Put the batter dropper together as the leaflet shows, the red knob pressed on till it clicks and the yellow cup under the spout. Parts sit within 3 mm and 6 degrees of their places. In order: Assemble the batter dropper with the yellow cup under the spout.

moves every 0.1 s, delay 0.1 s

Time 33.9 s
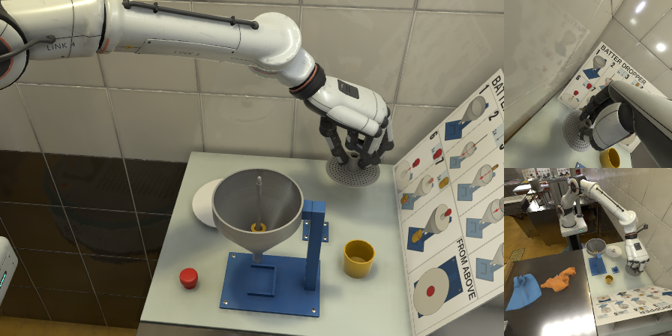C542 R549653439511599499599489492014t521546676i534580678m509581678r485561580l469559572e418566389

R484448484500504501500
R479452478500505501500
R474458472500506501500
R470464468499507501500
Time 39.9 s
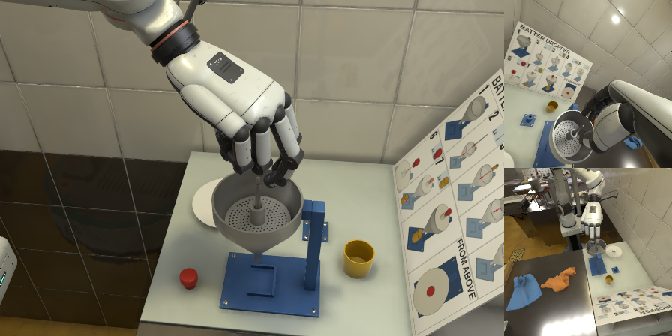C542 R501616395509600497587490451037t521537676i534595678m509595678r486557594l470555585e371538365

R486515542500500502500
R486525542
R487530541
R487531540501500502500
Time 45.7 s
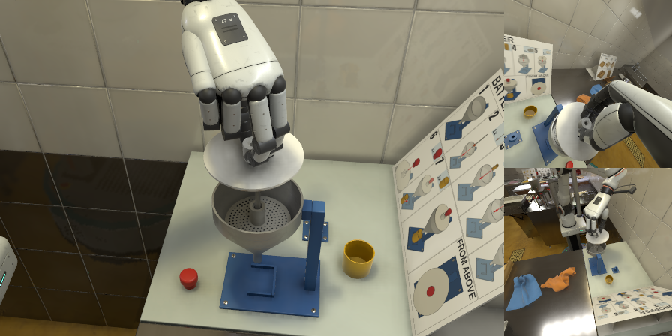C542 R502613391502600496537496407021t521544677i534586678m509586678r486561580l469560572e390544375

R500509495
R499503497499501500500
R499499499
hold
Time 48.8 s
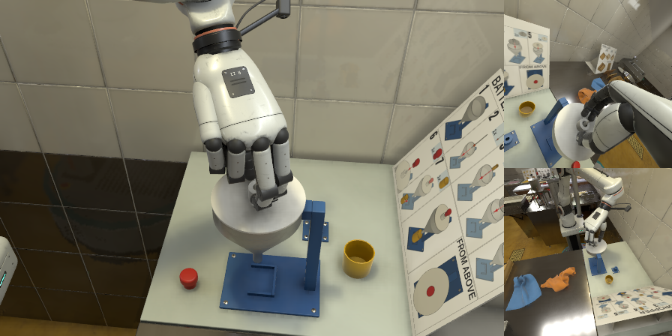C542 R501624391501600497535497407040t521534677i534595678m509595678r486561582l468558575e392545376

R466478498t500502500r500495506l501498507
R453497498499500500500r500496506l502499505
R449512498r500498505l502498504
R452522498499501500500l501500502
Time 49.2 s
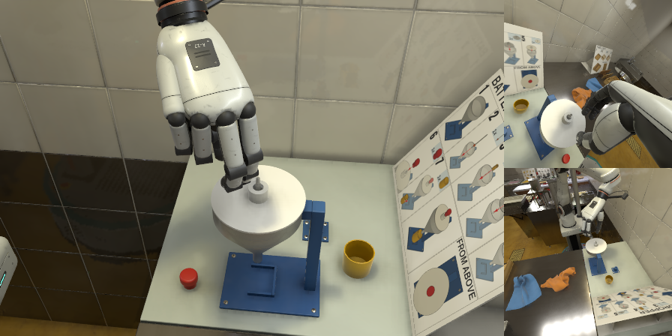C542 R483620391502600496536495407039t522536677i534596678m509597678r486556590l470556582e377540370

R463534498499501500500r500500503l500500502
R474544498l500500502
R487551499r500501502
R496552499500500501500r500501502
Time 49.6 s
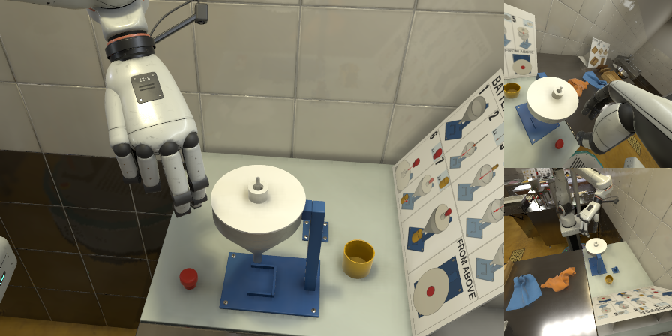C542 R472638390503600495535494406039t522536677i534596678m509597678r486556593l470556585e373539369

R499553499
R499552499
R499550499
R500547499
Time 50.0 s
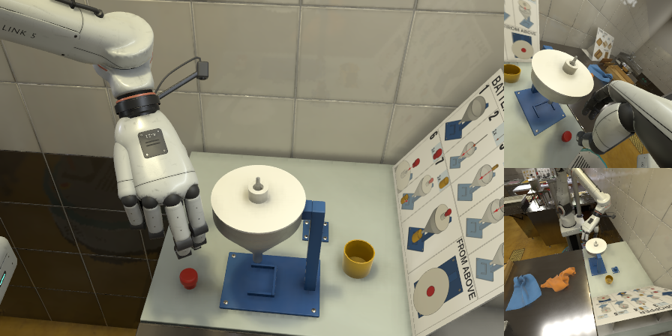C542 R471659390502600494535494406039t522536677i534596678m509597678r486557594l470556585e382542375

R500536498
R500523498
R499509499
R499502499
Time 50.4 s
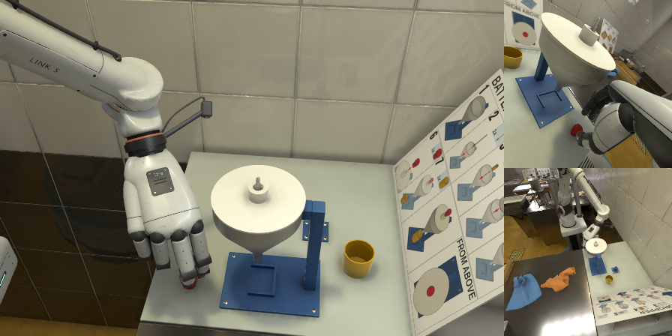C542 R472673390502600495535494406039t522536677i534596678m509597678r486557594l470556585e388544379

hold
hold
R499504499
R499510499
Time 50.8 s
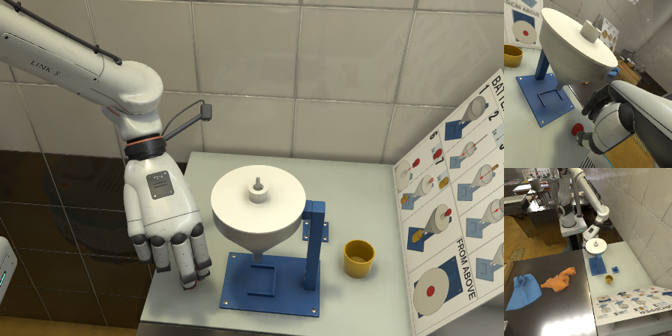C542 R472674390502600495535495406039t522536677i534596678m509597678r486557594l470556585e388544379

R499517499
R499520499t500503500i500498500m500497500
R499517499t500505500i500496500m500495500
R500511499t500505500m500495500
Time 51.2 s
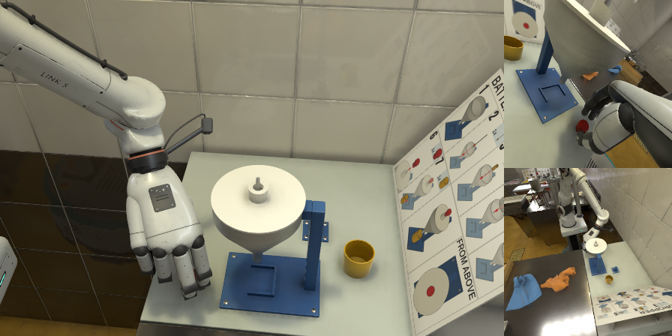C542 R471682390502600495535494406035t522539677i534594678m509594678r486557594l470556585e392546382

R499505499t500505500i500496500m500495500
Rt500504500i500496500m500495500
Rt500504500i500496500m500495500
Rt499499500i500496501m500499500
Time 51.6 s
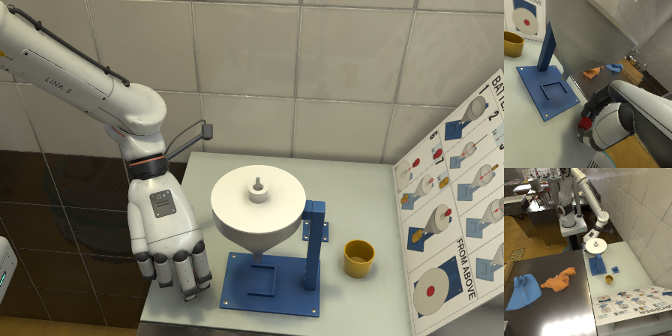C542 R471683390502600495535495406025t522543677i534589678m509589679r486557594l470556585e393547382

Ri500496500
Ri500495500
Rt501514496i499496498m500493497r500500498l501500498
Rt503524493i498492497m499489495r500500496l501500496
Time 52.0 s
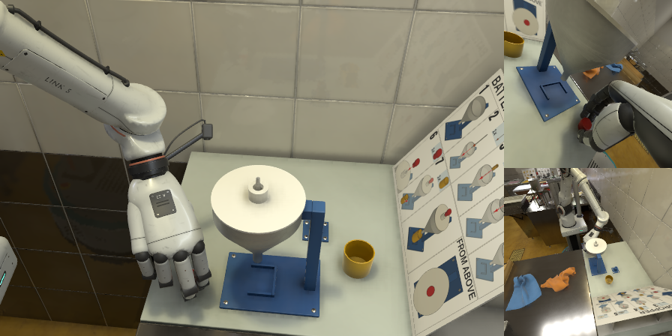C542 R471683390502600495535495406024t521542677i534586678m509588678r486557594l470556584e393547382

Ri498493497m499490496r500500496
Rt502523493i498490497m499489496r500500496l501501496
R500498499r500500496l501501496
R500491499r500500496
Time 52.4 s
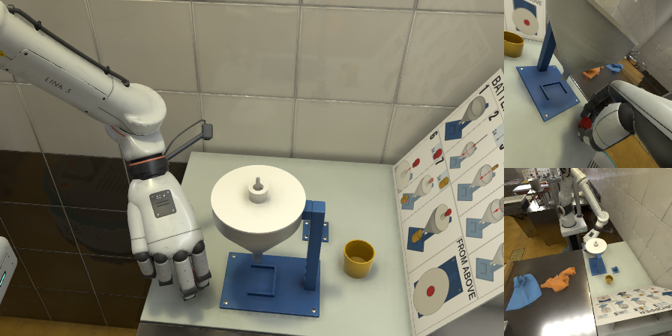C542 R471683390502600495535495406021t522545676i534587678m508588678r486557587l470557578e393547382

R499482499r500501496l500501497
R499467499r499501496l500501497
R499455499
R499448499t502524493i498489496m500488495r499501496l500501497
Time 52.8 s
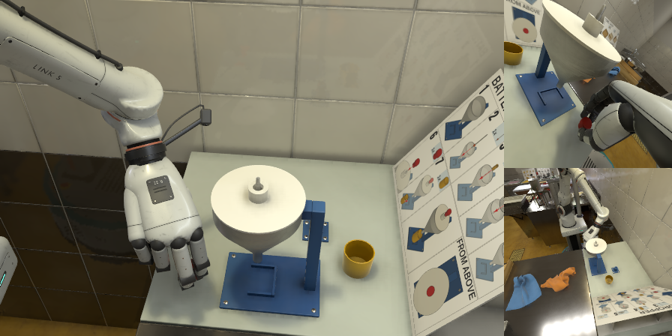C542 R471670390502600495535495406021t522545676i534587678m508588678r486558583l470558575e386543377

R499447499t502527492i498487496m500487495
R499446499t503530490i498486495m500485494r500502498l500501498
R499447500t503531489i497485495r500502499
R501447500499498500500m499484493r500502499l500501499
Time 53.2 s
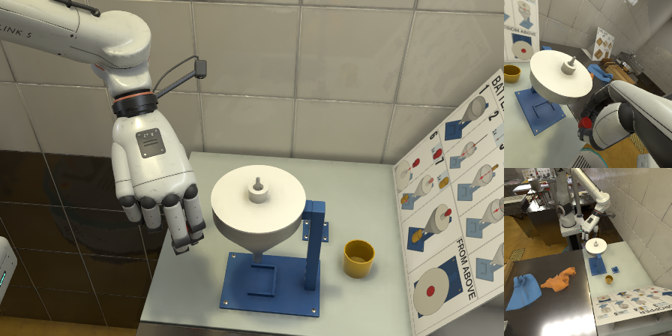C542 R471647390503600495535495406021t522545676i534587678m509588678r486559580l469559573e375539370

R504448499499496500500r499502499
R511454499500491501500
R518462499500486501500
R522472499499483500500
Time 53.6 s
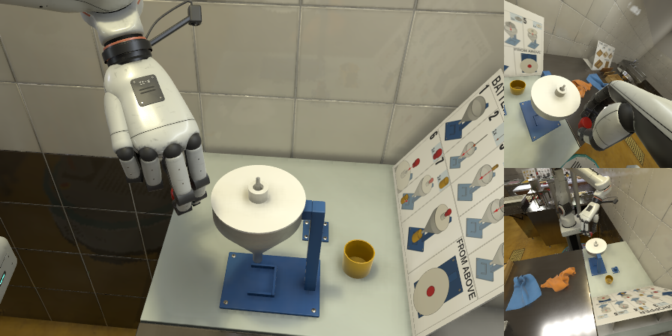C542 R476627390502600495547495412021t522545676i533587678m509588678r485561580l469560572e369538366

R522479499499482499500
R522482499500482499500
R522482499500482499500
R522482499500482499500
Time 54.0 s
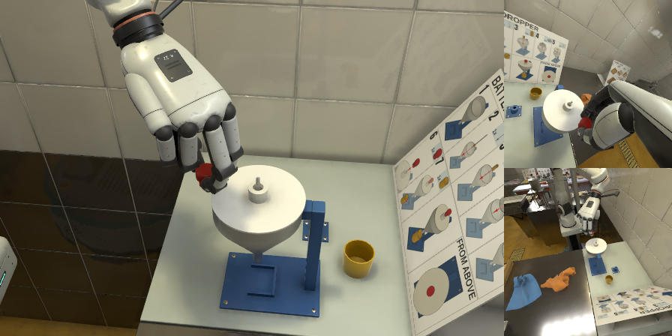C542 R486619390503600495569494428021t522545676i533587678m509588678r485561580l469560572e368538364

R521483499501482499500
R522483499501482499500
R522483499501482499500
R521486500500483499500
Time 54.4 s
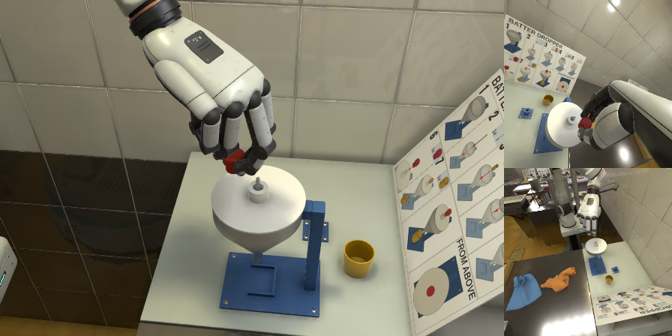C542 R497611390503600497588496452021t522545676i533587678m509588678r485561580l469560572e368538363

R518490499500484498500
R511501499501488498500
R504509499501493498500
R500509499501497499500
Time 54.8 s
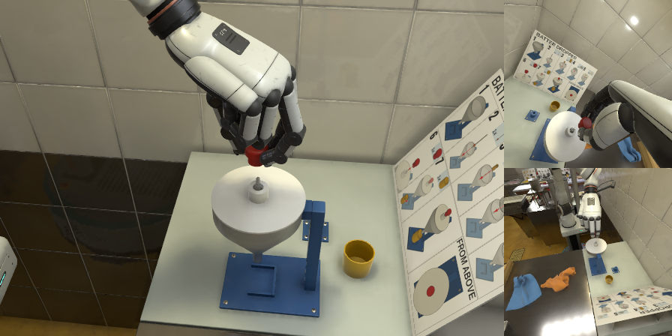C542 R502612390505600497594495466021t522545676i533587678m509588678r485561580l469560572e368538363

R499503499501499499500
Rt502530489i498485495
hold
R499501499
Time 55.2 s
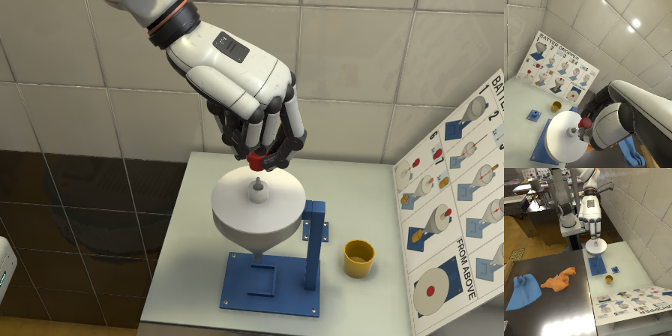C542 R502613390505600498594494467021t522545676i534587678m509588678r485561580l469560572e368538363

R499506500
R500511501
R500513502
R500511501
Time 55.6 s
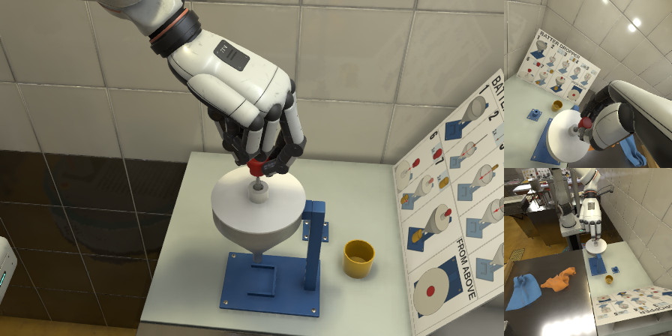C542 R502618391505600498594494467021t522545676i534587678m509588678r485561580l469560572e369538363

R499509500
R499507499
R499504499
hold
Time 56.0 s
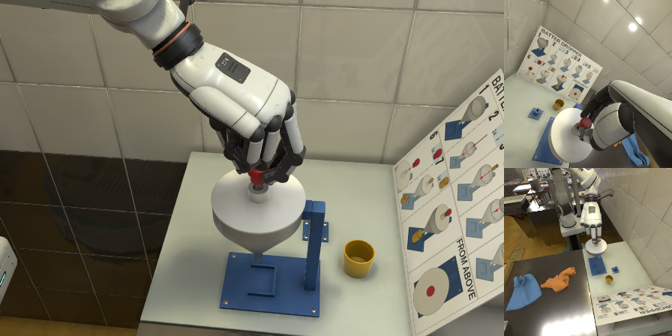C542 R502620391505600498594494467021t522545676i534587678m509588678r485561580l469560572e369538363

R499499499
hold
R499500499
R499504499
R499509499
R499511499
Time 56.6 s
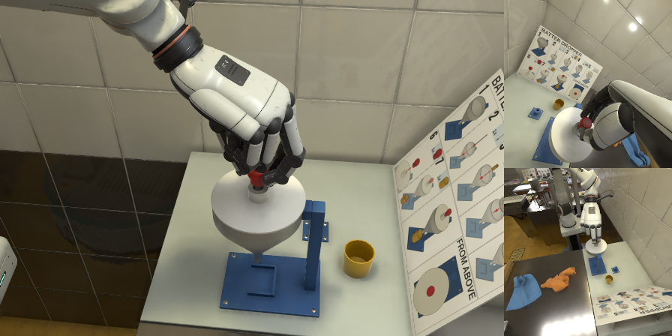C542 R502622391506600498594494467021t522545676i534587678m509588678r485561580l469560572e370538364

R499513499
R499513499
Rt503531489
hold
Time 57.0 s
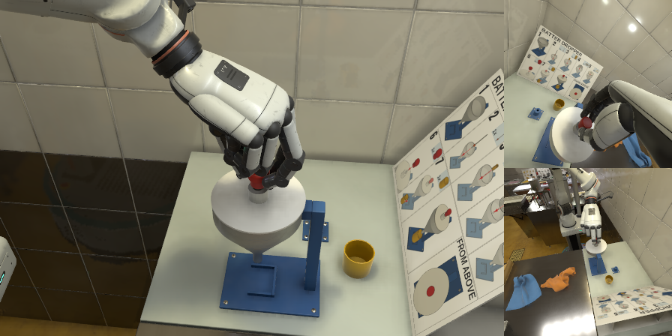C542 R502622391506600498594493467021t522545676i534587678m509588677r485561580l469560572e370538364

hold
R499509499
R499505499
R499499499
R499494499
R500490499
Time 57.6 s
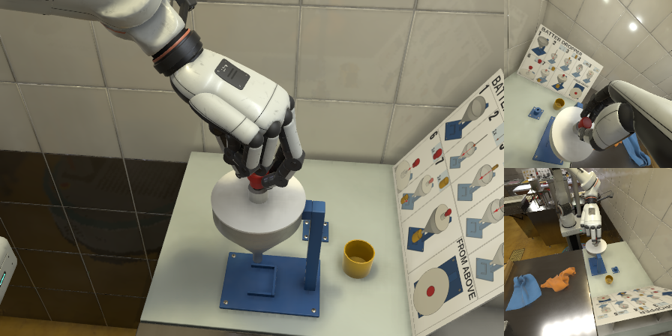C542 R502621391505600498594494467021t522545676i534587678m509588678r485561580l469560572e370538364

R500488499
R499492499
hold
hold
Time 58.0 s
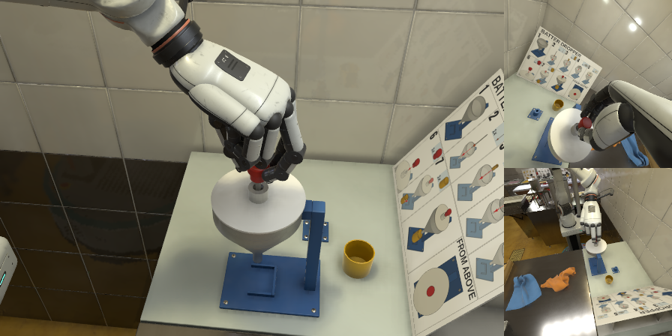C542 R502619391505600498594494467021t522545676i534587678m509588678r485561580l469560572e369538363

R499502499
R499505499
R499507499
R499506499t502524492i498489496m499488495
Rt501508498i499496499m500496499
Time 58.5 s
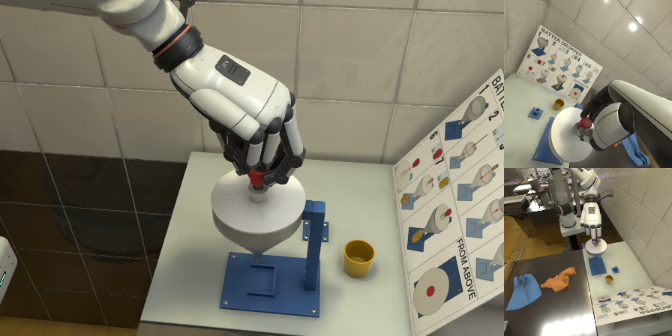C542 R502622391505600498594494467021t522545676i534587678m509588678r485561580l469560572e370538364

R499500499t500499500i500501500m500501500
Rt500499500i500501500
Rt500499500i500502500m500502500
Rt500498500i500502500m500502500
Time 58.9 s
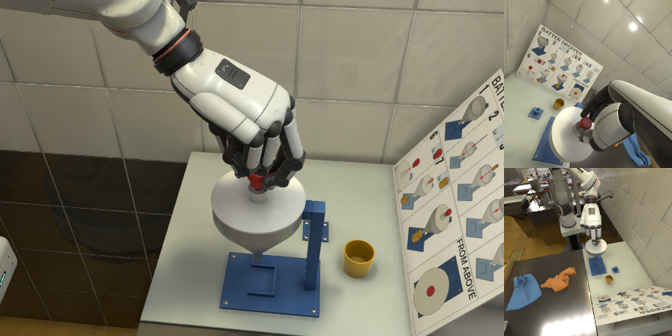C542 R502622391505600498594494467026t522543676i534589678m509590678r485561580l469560572e370538364

Rt500495500i500506500m500506500r500499502l500499502
Rt500491500i500509500m500510500r500498506l500500504
Rt500493500m500507500r500498505l501498505
Rt500497500r500498509l502497508
Rl501497506
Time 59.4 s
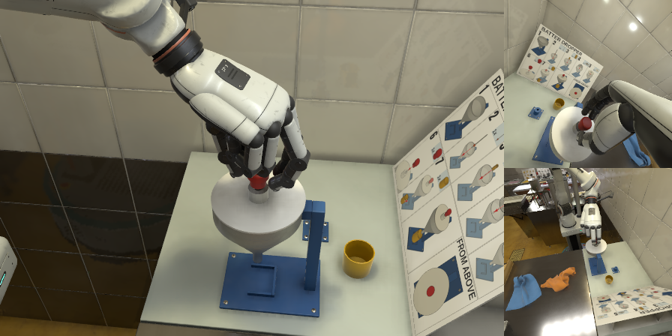C542 R502622391505600498594494467043t522535677i534598678m509599678r485559585l469558577e370538364

Rr500499507l500500504
Rr500500503l500500503
Rr500500502
hold
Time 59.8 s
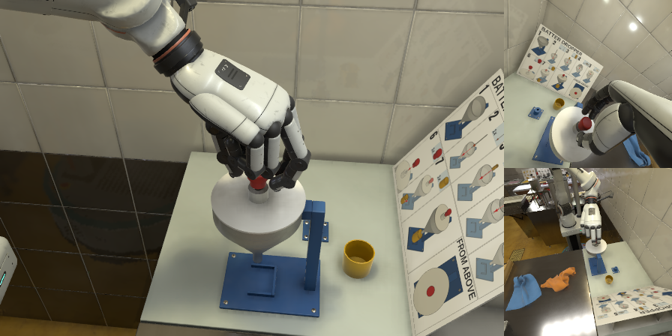C542 R502622391505600498594494467043t522535677i534599678m509599678r486557593l469556584e370538364

R500498500l501499501
R500492500501500500500
R499483499502499500500t500497500i499503500m500503500
R500470497505496500500t500491500i499508500m500508500
R502461496509494500500t500488500i500511500m500511500
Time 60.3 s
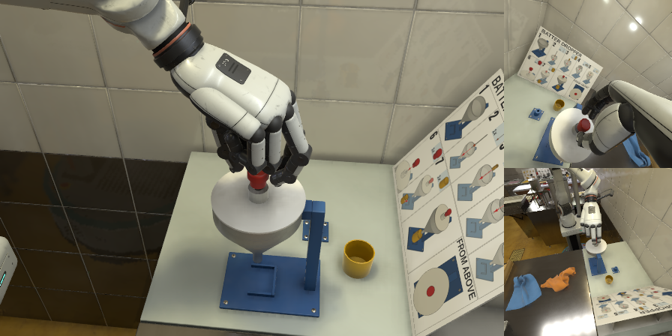C542 R502617391505600500595495468046t522533677i534600678m509600678r486557594l470555585e368538363

R510462496513492501500
R519469497515491501500
R530479498515490500500t500499500
R538486498515490499500
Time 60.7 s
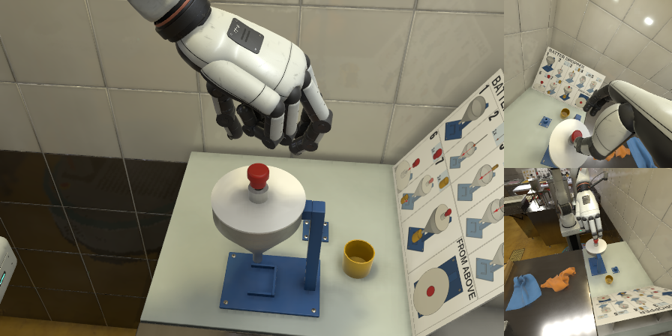C542 R508602391503598519598501480066t521523677i534610678m509610678r486557593l470555585e372538362

R545493497516491499500
R549498497516491499500
R551502497516491499500
R549504498516491499500
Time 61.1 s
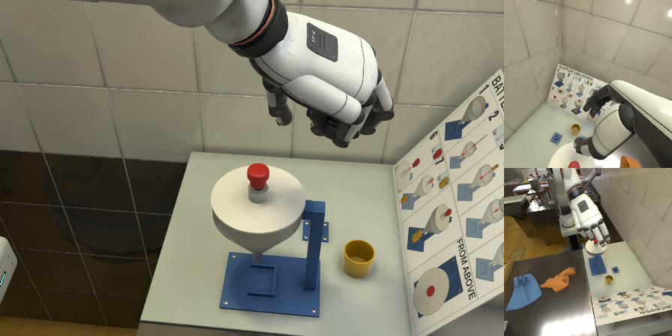C542 R528600391499592540600504495066t521523677i534610678m509610678r486557594l470555585e395544360

R544510498517491499500
R536517498517492499500
R526526497516492499500
R517531497515493499500
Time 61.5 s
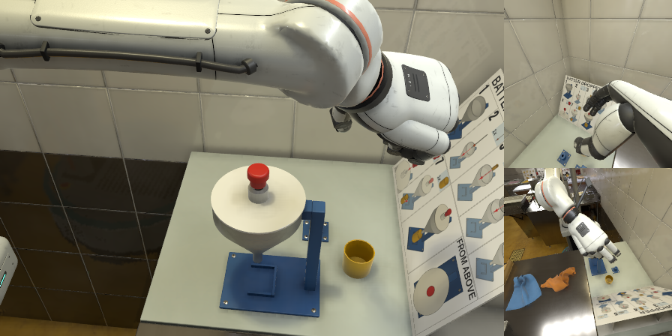C542 R545605391491580559599503511066t521523677i534610678m509610678r486557594l470555585e416558354

R509529498512495499500
R503520499508497499500
R500510500
hold
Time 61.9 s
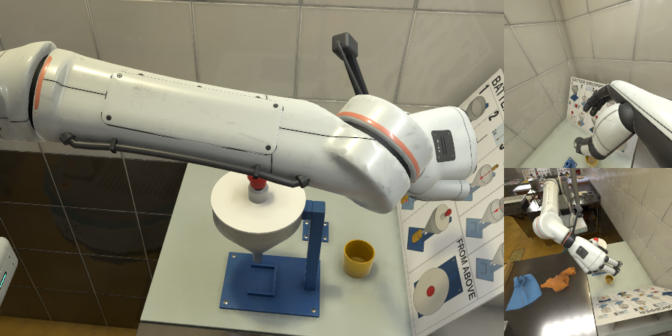C542 R549615391487571569598500519066t521523677i534610678m509610678r486557594l470555585e422564351

hold
hold
R498500500
R498504500e501506500
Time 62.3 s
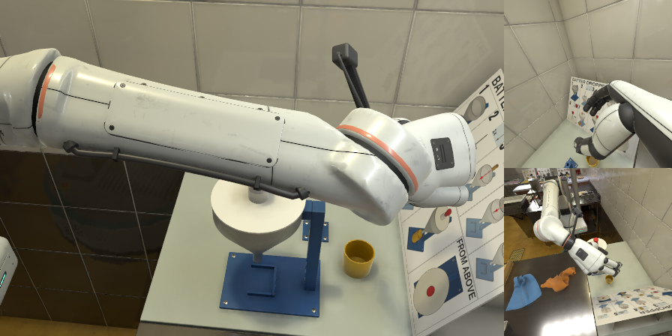C542 R549615391487571569598500518066t521523677i534610678m509610678r486557593l470555585e422564351

R499509499e501512500
R499515499e502518499
R499519500e501521500
R499523500e501523500
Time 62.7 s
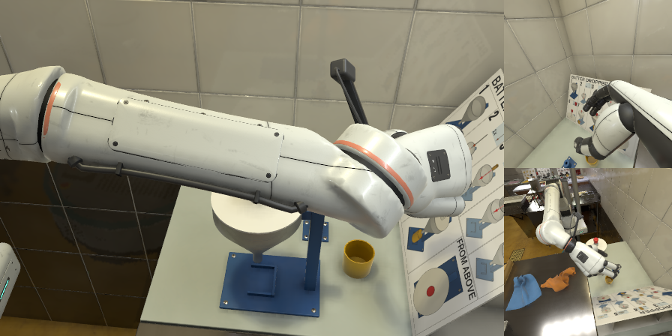C542 R549623391487571569598500518066t521523677i534610678m509610678r486557593l470555585e422570351

R499527500e502523500
R499524499e502522499
R499521499e501521500
R498517499e500520500
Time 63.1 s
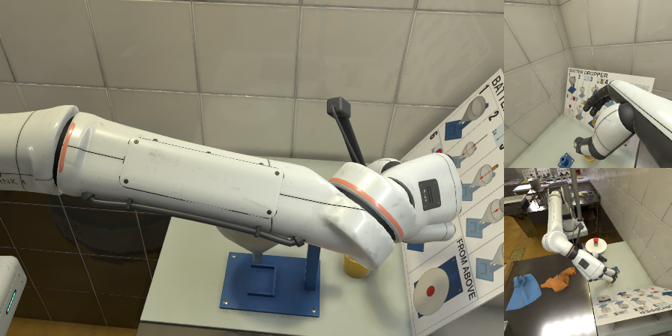C542 R549634391487571569598500518066t521523677i534610678m509610678r486557594l470555585e423580351

R498518500e501521500
R499519500e501522500
R499521500e502523500
R499521500e501523500
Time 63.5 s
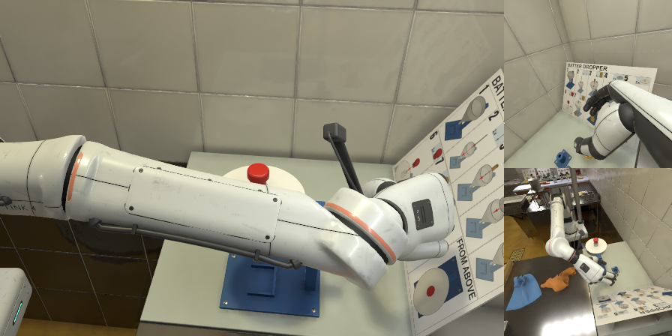C542 R549643391487571569598500518066t521523677i534610678m509610678r486557594l470555585e422589351

R499520500e501523500
R499521500e501523500
R499521499e501522499
R499520499e501522499
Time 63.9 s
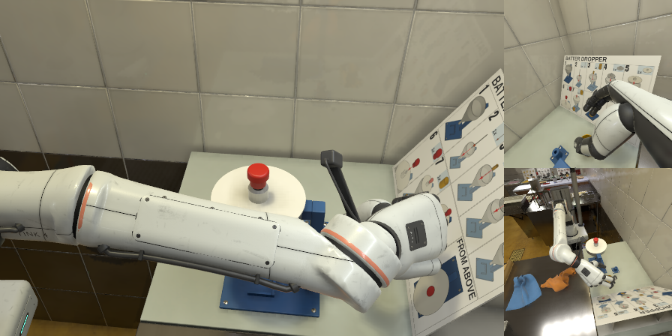C542 R549652391487571569598500518066t521523677i534610678m509610678r486557593l470555585e422599351

R499519499e501522500
R499519500e501522500
R499520500e501522500
R498521500e501522500
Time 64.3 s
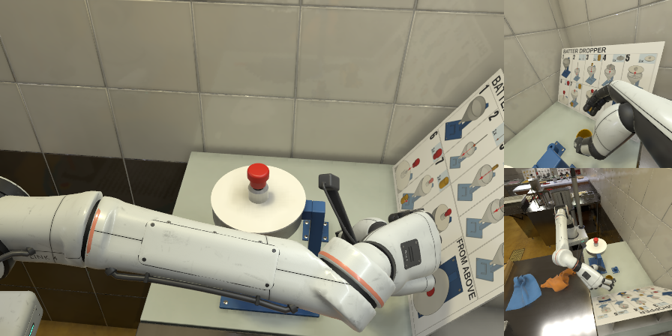C542 R549661391487571569598500518066t521523677i534610678m509610678r486557593l470555585e422608351

R499519500e501522500
R499514500e501522500
R499508500e501516500
hold
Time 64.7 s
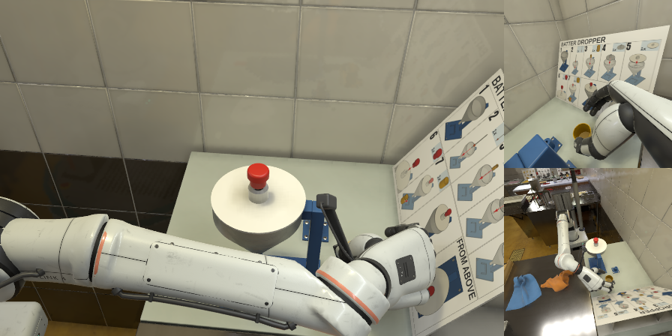C542 R549668391487571569598500518066t521523677i534610678m509610678r486557594l470555585e422616351

R499499499
hold
hold
hold
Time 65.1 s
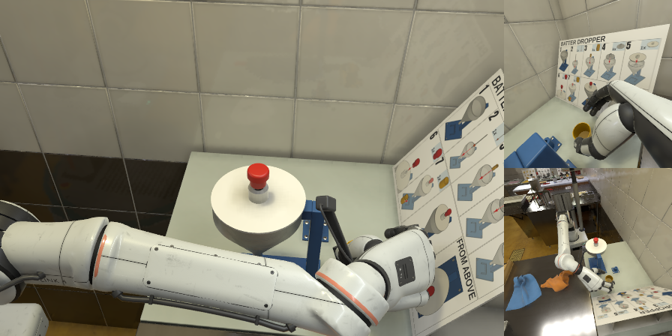C542 R549668391487571569598500518066t521523677i534610678m509610678r486557594l470555585e422616351

R497505506
R496512511
R496523512501500500500
R497529508t500503500i500497500m500497500
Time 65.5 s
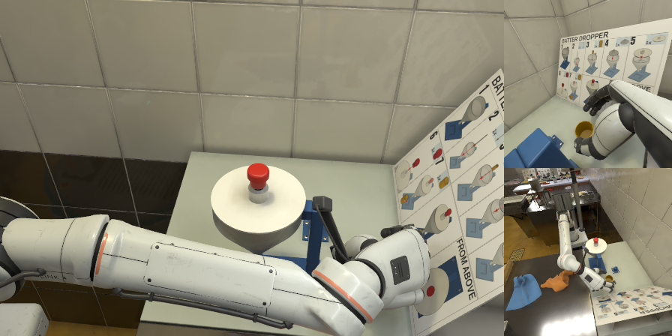C542 R548675395487571570598500518066t521523677i534610678m509610678r486557594l470555585e422616352

R498527504t500505500i500495500m500495500
R499518502t500505500i500495500m500495500
R499508500t500504500i500495500m500495500
Rt500504500i500495500m500495500
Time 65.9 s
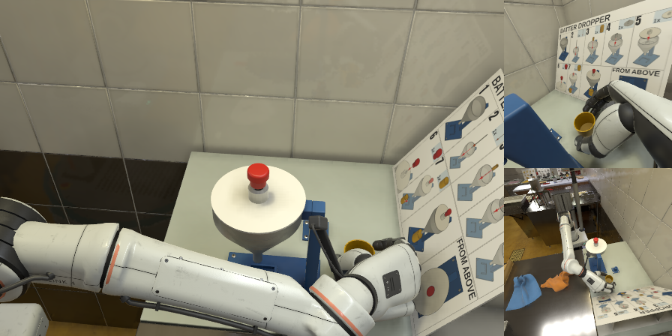C542 R548682396487570570598500518055t522528677i534605678m509605678r486557594l470555585e423617353

Ri500495500m500495500
Rt500504500i500495500m500495500
Rt500499500i500495500m500495500
Rt500501500i500499500m500499500
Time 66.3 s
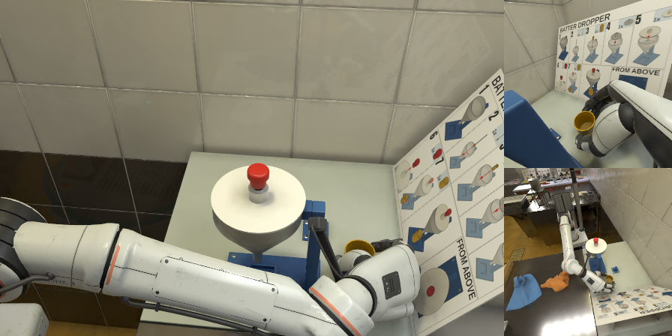C542 R548682396487570570598500518049t522529677i534599678m509599678r486557594l470555585e423617353

Rt500505499i499499499m500499499r500500499l500500499
Rt500511498i499498499m500498498r500500496l501500496
Ri499497499m500496498l501501496
Ri500496500r500500496l502501496
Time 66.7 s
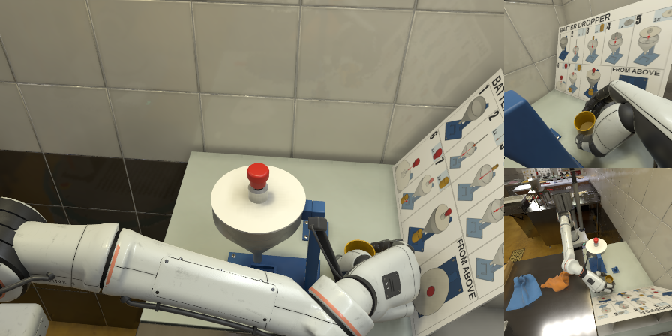C542 R548682396487571570598500518047t521531676i533599678m509600678r486557590l470556581e423617353

R499497500r500500496l501501496
R499491500i500495499r500501496
R499481500r500501496l500501497
R499466499t501508499r500501496l500501497
